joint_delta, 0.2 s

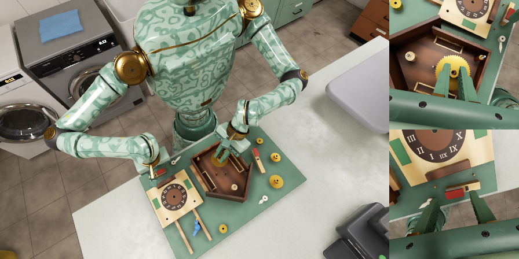R joints 39 75 -37 135 -142 119 17, 330 -327 83, -1 0 -100, -8 -100 0, 53. L joints 74 8 -69 100 -142 95 -25, 428 -118 129, 8 -50 -86, -99 -17 0, 15. Torso joints 336. Base. Camera 616 -284 808, -43 19 -88, 52 85 -7

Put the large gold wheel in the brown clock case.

L493500496499496493501485 B500500500
